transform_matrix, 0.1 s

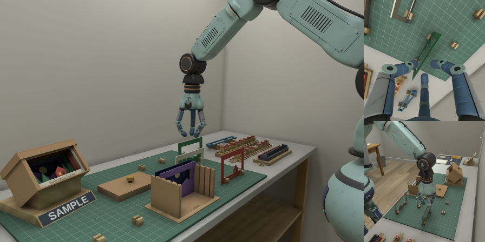R 549 -16 126, 0 0 -100, 100 0 0, 30, tips 0 -23 146, 20 12 146, -19 12 146. Base. Camera -72 778 349, 63 -75 -17, -76 -65 2
matrix: 0.000 1.000 -0.002 0.549 1.000 0.000 0.001 -0.016 0.001 -0.002 -1.000 0.126; gripper: 0.030; thumb: 0.000 -0.023 0.146; index: 0.020 0.012 0.146; middle: -0.019 0.012 0.146
base: 0.000 0.000 0.000

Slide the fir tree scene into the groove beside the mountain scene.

matrix: -0.001 1.000 0.004 0.550 1.000 0.001 -0.002 -0.013 -0.002 0.004 -1.000 0.115; gripper: 0.021; thumb: 0.000 -0.019 0.146; index: 0.017 0.010 0.146; middle: -0.015 0.009 0.146
